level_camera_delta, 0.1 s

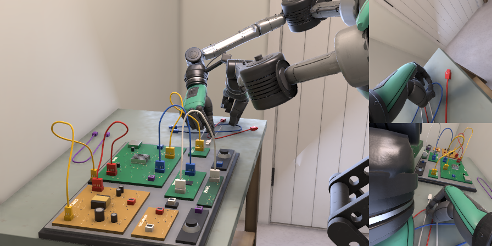R 74 497 1374, 38 91 -18, -42 0 -91, 0, tips 13 38 124, 17 47 124, 6 45 63, -11 43 56, -22 42 51. L 142 511 1475, -24 97 7, -30 0 -95, 0, tips 17 -40 107, 19 -52 108, 7 -44 65, -10 -41 58, -21 -41 53. Base. Camera 514, 0 32 95, 100 0 0

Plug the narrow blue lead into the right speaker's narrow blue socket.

R500502500t504514495i503487494m500499501r500500500l500500500 L502498498t501496498i501503499m500500500r500500500l500501501 B500500500
